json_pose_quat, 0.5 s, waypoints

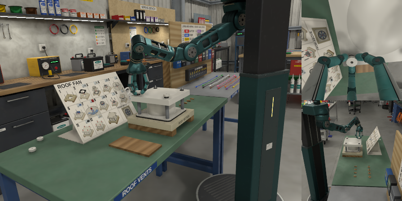R 174 561 990, -1 0 -100, -99 14 1, 23, tips 0 -20 152, 17 10 151, -17 10 153. Base. Camera -839 1012 1233, 86 -44 -26, -47 -88 -6
{"arm": {"position": [0.174, 0.561, 0.990], "rotation": [0.003, 0.656, -0.755, -0.003], "gripper": 0.023, "thumb": [0.000, -0.020, 0.152], "index": [0.017, 0.010, 0.151], "middle": [-0.017, 0.010, 0.153]}, "base": [0.000, 0.000, 0.000]}

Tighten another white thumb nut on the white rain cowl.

{"arm": {"position": [0.175, 0.561, 0.991], "rotation": [0.001, 0.569, -0.822, 0.000], "gripper": 0.025, "thumb": [0.000, -0.022, 0.152], "index": [0.018, 0.011, 0.152], "middle": [-0.019, 0.011, 0.153]}}
